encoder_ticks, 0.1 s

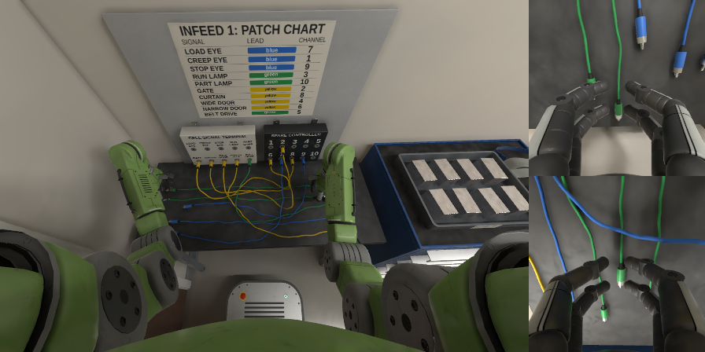R joints 5 0 28 79 130 137 120, 492 -224 48, -1 3 -100, 100 6 -1, 19, tips 19 -17 147, 18 18 147, -18 18 147, -18 -18 147. L joints 29 17 11 79 129 139 98, 487 412 57, -1 -3 -100, -100 1 1, 20, tips 19 18 147, 18 -18 146, -18 -18 147, -18 18 147. Torso joints 821. Base. Head 0 57. Camera 104 1 793, 54 0 -84, 0 -100 0
2102,2050,2361,2949,3524,3609,3418,19,19,-17,147,18,18,147,-18,18,147,-18,-18,147,2372,2241,2177,2945,3510,3624,3165,20,19,18,147,18,-18,146,-18,-18,147,-18,18,147,821,0,0,2048,2048,2700

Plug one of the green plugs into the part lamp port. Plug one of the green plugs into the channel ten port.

2097,2060,2353,2946,3532,3598,3437,19,19,-18,147,18,18,146,-18,18,146,-18,-17,147,2404,2263,2154,2925,3543,3581,3207,20,19,18,147,18,-18,146,-18,-18,147,-18,17,147,821,0,0,2048,2048,2700
